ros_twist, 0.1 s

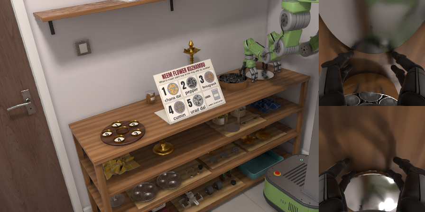R 558 -222 18, -1 0 -100, -100 -1 1, 100, tips 18 -58 147, 18 58 146, -18 49 148, -18 -51 147. L 556 19 19, 0 0 -100, -100 -2 0, 87, tips 19 53 147, 18 -50 148, -18 -58 146, -18 58 146. Base. Camera -937 1562 883, 79 -42 -45, -50 -86 -9

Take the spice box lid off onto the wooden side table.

right_twist: {linear: {x: 0.000, y: 0.000, z: 0.000}, angular: {x: 0.00, y: 0.00, z: 0.00}}
right_gripper: {position: 0.100}
right_thumb: {thumb_x: 0.000, thumb_y: 0.000, thumb_z: 0.000}
right_index: {index_x: 0.000, index_y: 0.000, index_z: 0.000}
right_middle: {middle_x: 0.000, middle_y: 0.042, middle_z: -0.008}
right_ring: {ring_x: 0.000, ring_y: -0.034, ring_z: -0.008}
left_twist: {linear: {x: 0.000, y: 0.000, z: 0.000}, angular: {x: 0.00, y: 0.00, z: 0.00}}
left_gripper: {position: 0.096}
left_thumb: {thumb_x: -0.007, thumb_y: 0.014, thumb_z: -0.012}
left_index: {index_x: 0.000, index_y: -0.031, index_z: -0.009}
left_middle: {middle_x: 0.000, middle_y: 0.000, middle_z: 0.000}
left_ring: {ring_x: 0.000, ring_y: 0.000, ring_z: 0.000}
cmd_vel: {linear: {x: 0.000, y: 0.000}, angular: {z: 0.00}}
